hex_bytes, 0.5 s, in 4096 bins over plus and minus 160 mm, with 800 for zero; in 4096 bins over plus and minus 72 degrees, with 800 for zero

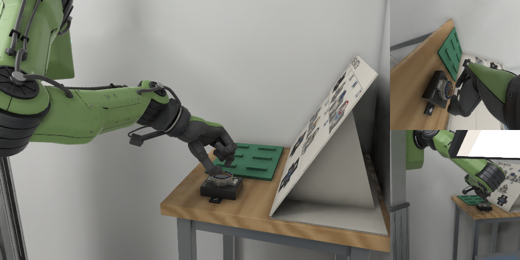R 59 282 681, 56 75 -34, 53 -1 85, 12, tips 17 28 107, 17 67 108, 6 43 74, -10 40 65. Base. Camera 331, -1 27 96, 100 3 0

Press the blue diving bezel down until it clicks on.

7918087798087F57FB9E37DC72E84B7EB8CC8498008008008008008008008007FF
